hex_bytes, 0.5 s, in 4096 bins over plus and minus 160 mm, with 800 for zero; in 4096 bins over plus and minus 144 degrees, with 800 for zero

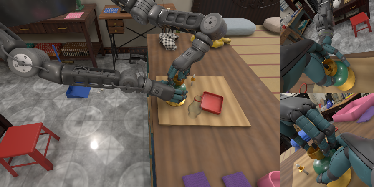R 150 459 495, 68 46 57, 64 -1 -76, 73, tips 15 1 124, 21 90 126, 4 90 126, -12 84 122. L 151 408 494, 1 100 0, 87 -1 49, 51, tips 15 -14 124, 24 -80 125, 6 -79 125, -10 -40 66. Base. Camera 541, -2 70 71, 100 2 0

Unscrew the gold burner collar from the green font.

8008008008008008006438008008008008008008008008008008008008098057E88057FE951789800800800800800800800800800800800800800800800
